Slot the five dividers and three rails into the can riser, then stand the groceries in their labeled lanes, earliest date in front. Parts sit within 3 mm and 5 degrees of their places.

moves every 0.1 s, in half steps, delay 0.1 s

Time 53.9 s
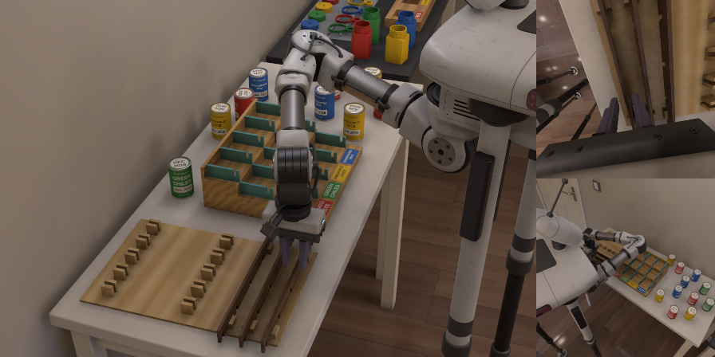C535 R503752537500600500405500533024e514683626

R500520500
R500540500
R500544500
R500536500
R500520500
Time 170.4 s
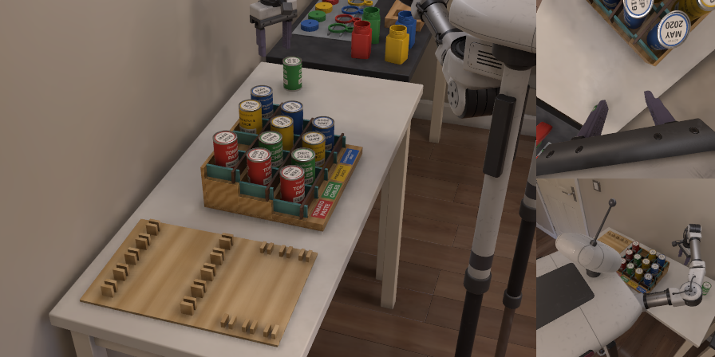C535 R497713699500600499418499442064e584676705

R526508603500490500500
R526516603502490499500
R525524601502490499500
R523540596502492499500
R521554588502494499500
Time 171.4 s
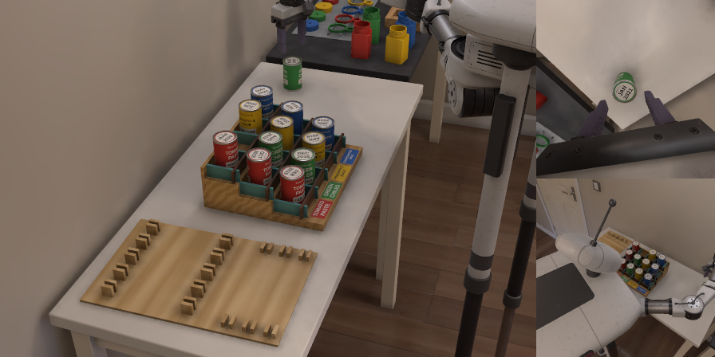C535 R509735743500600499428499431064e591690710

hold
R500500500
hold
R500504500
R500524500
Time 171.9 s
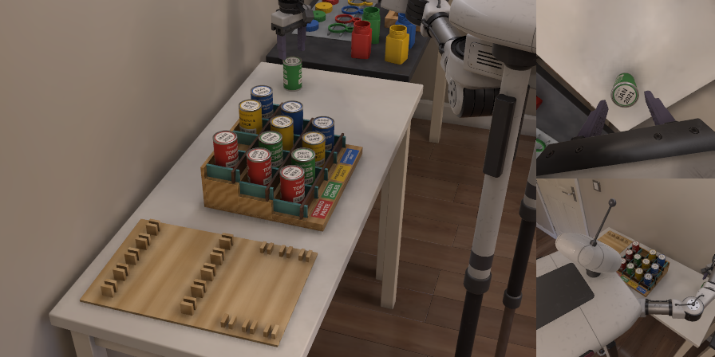C535 R509739743500600500428500431064e592692711

R503544501
R503548501
R500542500
R500524500
R500508500
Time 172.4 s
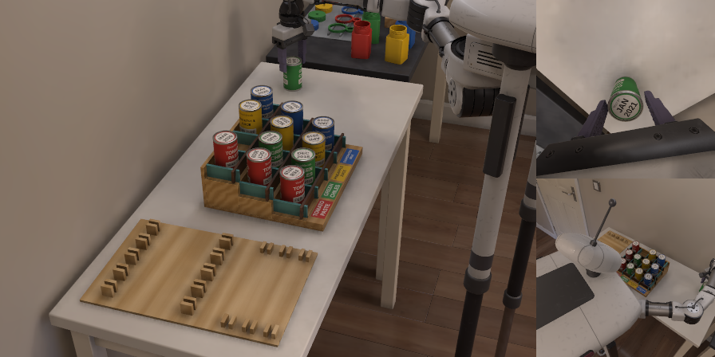C535 R509749743500600500428500431064e593697711

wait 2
R500500500500500500460
R500500500500500500460
R500500500500500500460
hold
R500500500500500500460
R500500500500500500490
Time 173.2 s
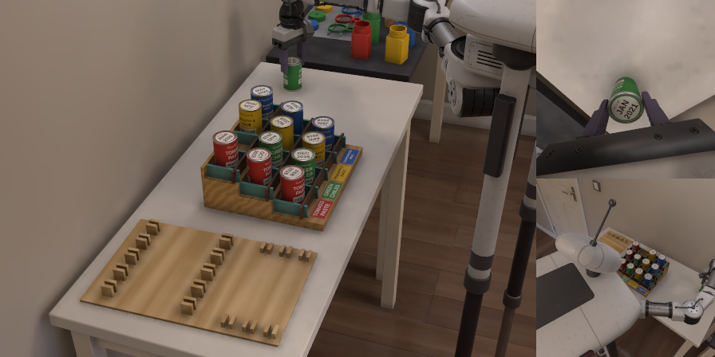C535 R509750743500600500428500431053e593697711

R500494500500500500490
R500468500500500500490
R497436499
R497410492
R497398484
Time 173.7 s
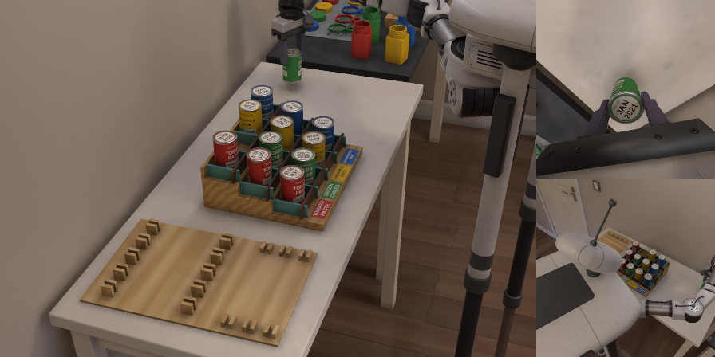C535 R509741743500600500428500431053e592694711

R493396473
R487400460500502500500
R484408444500504500500
R481418435500504500500
R477432423500504500500
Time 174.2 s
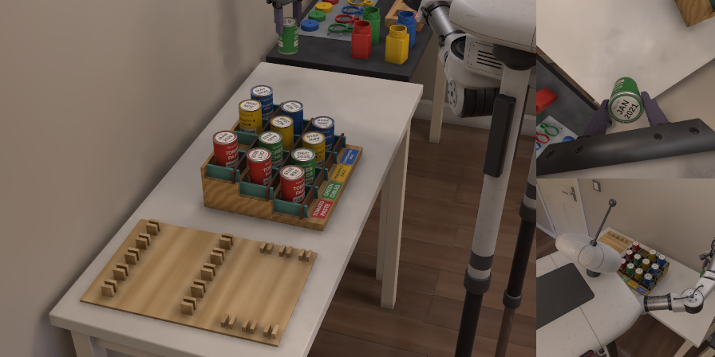C535 R506714732500600500426500432053e589680707

R476442413500506500500
R474454408499506498500
R473464404497506499500
R469474401498506501500
R471480398500506500500
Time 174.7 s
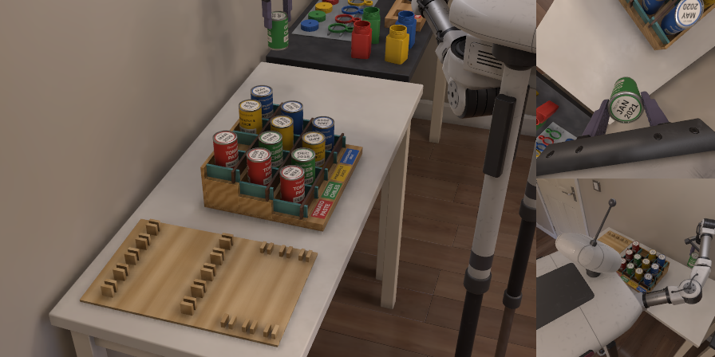C535 R498701708500600500423500436053e584671703

R470488396500508500500
R470494396500508500500e468480479
R471496398500508500500e465480476
R471498398500508500500e460484475
R470500396498506501500e458488474
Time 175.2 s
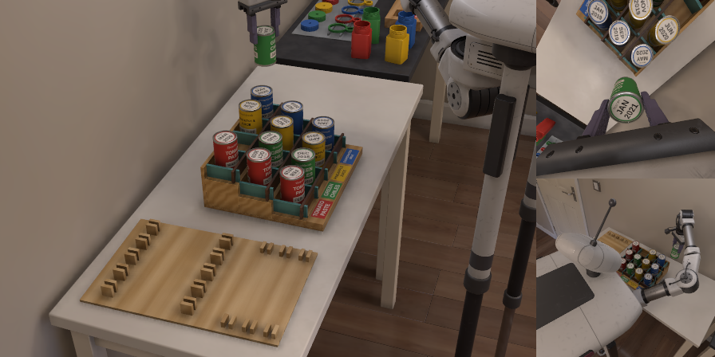C535 R490698680500600500418501442053e575666697

R470500396498506501500
R471502398500508500500
R471502398501508502500
R470504396500506500500
R471508398500506500500e437516462
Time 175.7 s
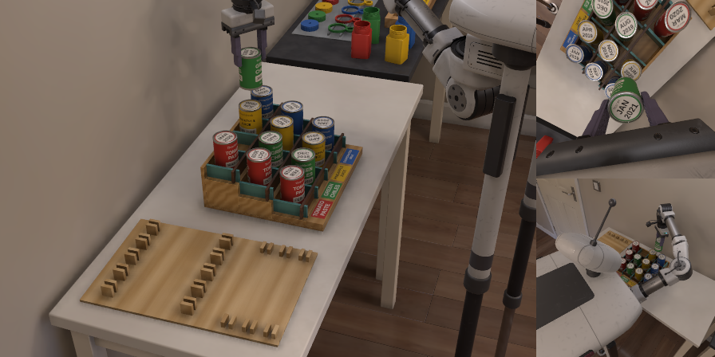C535 R482699654500600500415500448053e562663689

R471514398498506501500e437522462
R471524406498504501500e445516461
R481550437
R493576471500502500500
R498574494
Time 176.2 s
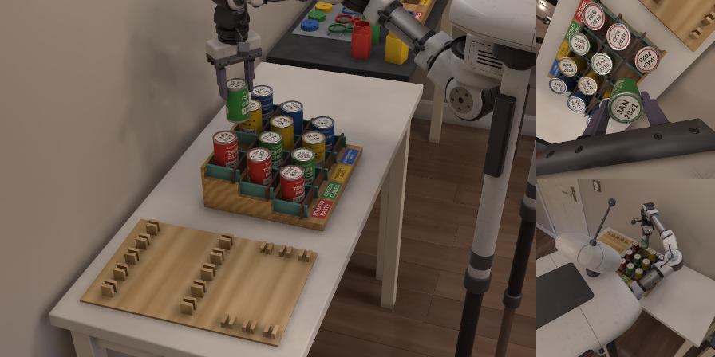C535 R475708628500600500413500451053e547667679

R500554500
R500526500
hold
hold
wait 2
R500514500
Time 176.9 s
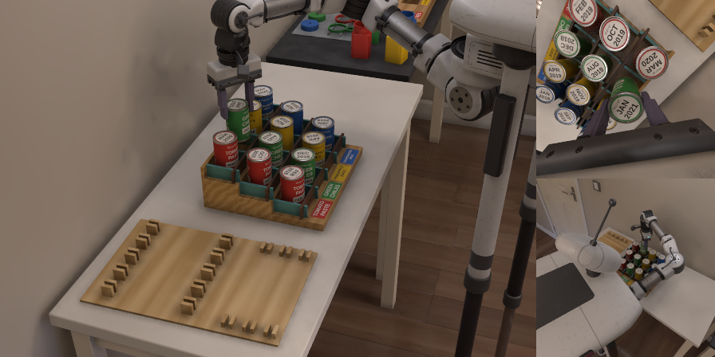C535 R474718628500600500412500452053e546673681

R501530502501500502500
R501538502
R500538500
R502532499
R500522500
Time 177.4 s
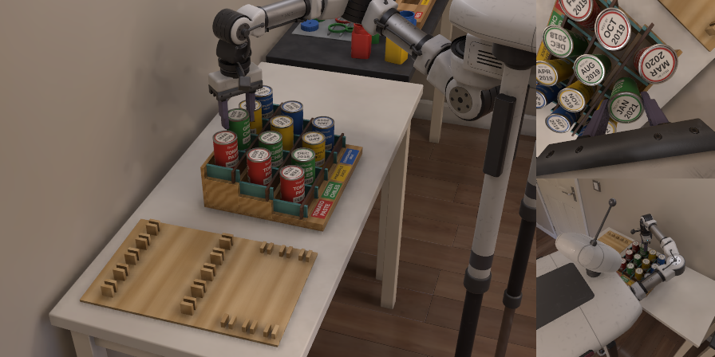C535 R475725628499600500412500452053e546676683

R500510500
hold
hold
R500502500500500500511
hold
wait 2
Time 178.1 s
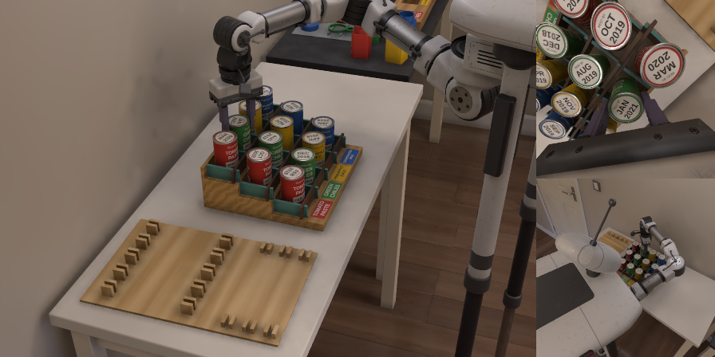C535 R475729628499600500412500452053e545677683

hold
hold
R500486500
R502460499
R504434501500498500500
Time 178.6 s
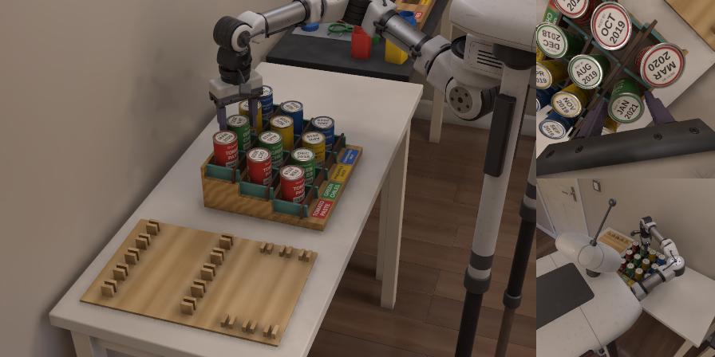C535 R475728628499600500412500452064e545677683

R508416504500496500500
R522412510500492500500
R540418518500486500500
R554442524500480500500
R564472529499474498500
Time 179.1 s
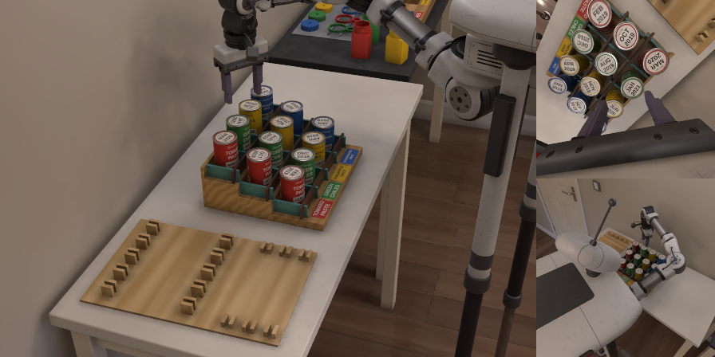C535 R478709630499600500415499448064e550668683

R562492528499474498500
R550500524499480498500
R532502515501488497500
R513502506
hold
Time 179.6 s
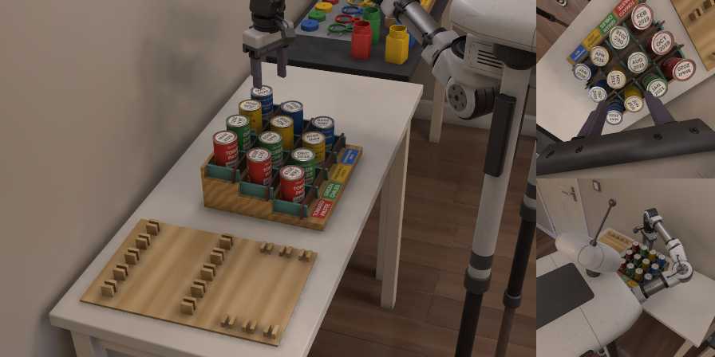C535 R493703637499600500427499431064e561668691

R500500500500500500500
hold
hold
hold
hold
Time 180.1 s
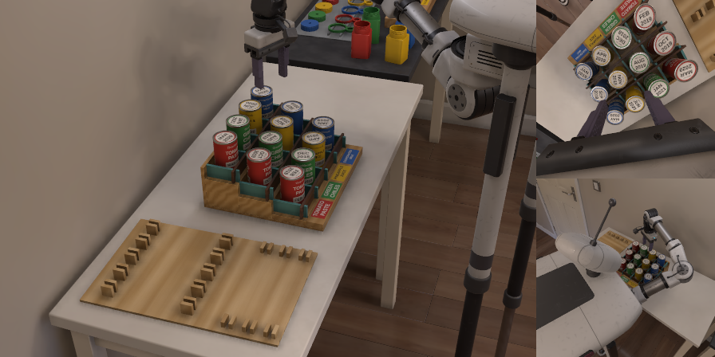C535 R494703637500600500428500431064e561668691

hold
hold
hold
hold
hold
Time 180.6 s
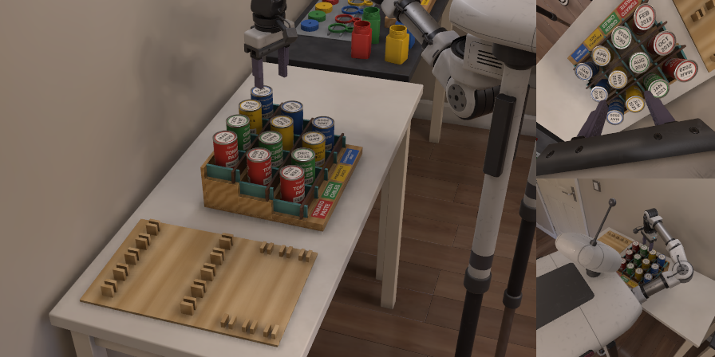C535 R494703637500600500428500431064e561668691

done
